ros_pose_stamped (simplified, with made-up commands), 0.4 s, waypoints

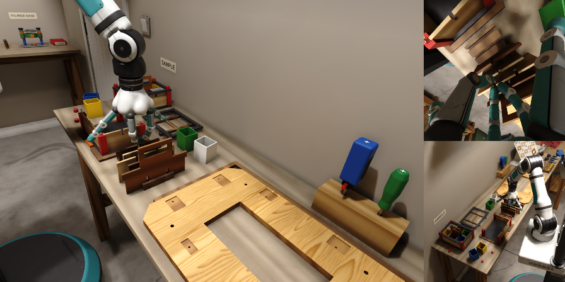R 373 -395 117, 0 0 -100, -16 -99 0, 11, tips 0 -14 147, 112 -36 130, 8 11 146, -8 11 146, -113 -36 129. Base. Camera 19 -942 484, 68 53 -51, 64 -77 7
pose: {position: {x: 0.3730, y: -0.3954, z: 0.1174}, orientation: {x: -0.997, y: 0.081, z: 0.000, w: 0.002}}
gripper: {position: 0.0113}
thumb: {thumb_x: 0.0000, thumb_y: -0.0138, thumb_z: 0.1467}
index: {index_x: 0.1117, index_y: -0.0362, index_z: 0.1303}
middle: {middle_x: 0.0085, middle_y: 0.0109, middle_z: 0.1462}
ring: {ring_x: -0.0079, ring_y: 0.0108, ring_z: 0.1462}
little: {little_x: -0.1126, little_y: -0.0363, little_z: 0.1293}
base: {forward: 0.0000, left: 0.0000, turn_left: 0.000}

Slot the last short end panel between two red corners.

pose: {position: {x: 0.3734, y: -0.3969, z: 0.1145}, orientation: {x: -0.997, y: 0.080, z: -0.001, w: -0.002}}
gripper: {position: 0.0104}
thumb: {thumb_x: 0.0000, thumb_y: -0.0134, thumb_z: 0.1465}
index: {index_x: 0.1138, index_y: -0.0368, index_z: 0.1282}
middle: {middle_x: 0.0078, middle_y: 0.0104, middle_z: 0.1461}
ring: {ring_x: -0.0081, ring_y: 0.0103, ring_z: 0.1461}
little: {little_x: -0.1120, little_y: -0.0360, little_z: 0.1297}
base: {forward: 0.0000, left: -0.0002, turn_left: 0.000}
